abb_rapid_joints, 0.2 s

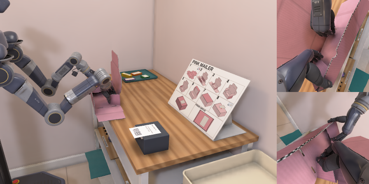R joints -6 41 3 78 37 -95 -92, 576 -58 880, 45 6 -89, -13 99 0, 0, tips 29 40 121, 21 47 124, 5 37 120, -12 47 122, -27 49 109. L joints 5 37 -31 100 6 -97 -6, 524 90 900, 9 28 -96, -87 48 6, 87, tips 15 6 124, 21 -96 125, 4 -97 125, -12 -92 121, -28 -93 108. Torso joints 530. Base. Camera 300 -1234 1419, 33 86 -38, 93 -36 0
T_ROB_R: MoveAbsJ [-6.0,40.6,3.4,78.2,36.8,-94.5,-92.3], vmax, fine, tool0;
T_ROB_R: g_MoveTo 0.0;
T_ROB_R: Set_thumb [29.2,39.8,120.7];
T_ROB_R: Set_index [20.8,46.6,124.3];
T_ROB_R: Set_middle [5.0,37.2,119.8];
T_ROB_R: Set_ring [-12.4,47.1,121.7];
T_ROB_R: Set_little [-26.9,49.0,109.3];
T_ROB_L: MoveAbsJ [4.9,36.8,-30.5,100.1,6.3,-97.2,-6.0], vmax, fine, tool0;
T_ROB_L: g_MoveTo 87.2;
T_ROB_L: Set_thumb [15.3,5.7,123.8];
T_ROB_L: Set_index [21.0,-96.2,125.3];
T_ROB_L: Set_middle [3.9,-96.9,125.3];
T_ROB_L: Set_ring [-12.5,-92.3,121.1];
T_ROB_L: Set_little [-27.9,-92.6,108.0];
Set_torso [530.3];
Set_base [0.0,0.0,0.0];

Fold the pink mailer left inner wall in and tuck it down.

T_ROB_R: MoveAbsJ [-6.1,39.4,3.5,77.1,37.0,-93.3,-93.4], vmax, fine, tool0;
T_ROB_R: Set_thumb [21.7,70.9,103.2];
T_ROB_R: Set_index [17.5,23.9,111.1];
T_ROB_R: Set_middle [5.0,35.2,118.4];
T_ROB_R: Set_ring [-12.4,46.9,121.6];
T_ROB_R: Set_little [-27.1,49.1,109.4];
T_ROB_L: MoveAbsJ [2.7,40.8,-29.7,94.1,6.1,-102.1,-3.0], vmax, fine, tool0;
T_ROB_L: g_MoveTo 85.0;
T_ROB_L: Set_thumb [14.9,3.2,124.4];
T_ROB_L: Set_index [20.7,-95.8,125.6];
T_ROB_L: Set_middle [3.9,-96.1,125.3];
T_ROB_L: Set_ring [-12.6,-91.0,121.4];
T_ROB_L: Set_little [-27.8,-92.7,108.3];
Set_torso [529.3];
